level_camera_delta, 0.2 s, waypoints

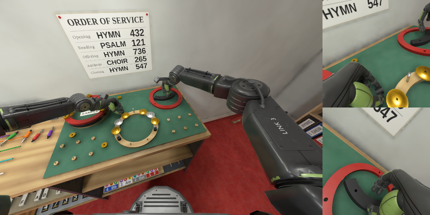R 33 456 578, -1 100 1, -30 -1 96, 28, tips 15 26 124, 23 68 125, 6 68 125, -10 40 66, -21 39 60. L -244 486 440, 45 89 -1, 0 -1 -100, 6, tips 15 -32 125, 15 -62 126, 6 -44 74, -10 -40 66, -22 -39 59. Base. Head 0 46. Camera 516, 0 72 70, 100 0 0

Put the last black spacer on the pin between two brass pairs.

R500500500500500500499t499500500i500499500m500499500r500500500l499500500 L500492500500500500494t500493498i501507497m500500497r500500497l501499498 B500500500
